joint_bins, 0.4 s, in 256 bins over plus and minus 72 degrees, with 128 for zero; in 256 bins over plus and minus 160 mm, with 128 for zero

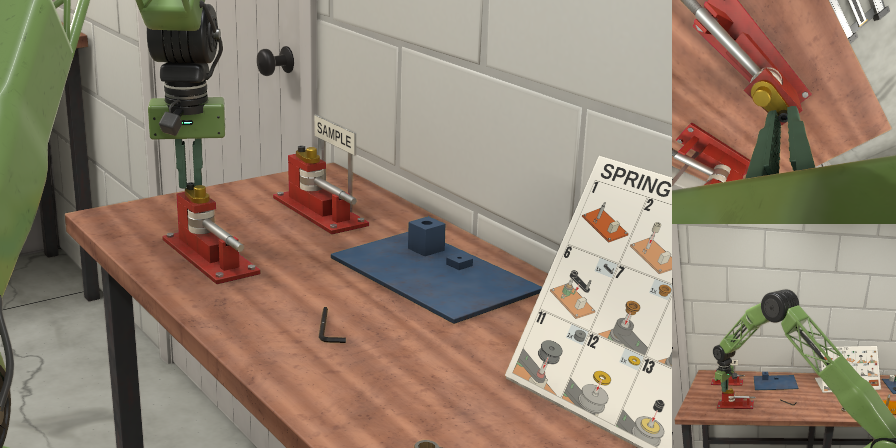R joints -16 48 90 0 41 168, 910 244 91, 0 0 -100, -47 88 0, 11. Torso joints 703. Base. Camera -493 -606 666, 86 37 -36, 40 -92 0

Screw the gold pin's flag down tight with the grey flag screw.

128 128 128 128 128 127 65 128 128 128 128
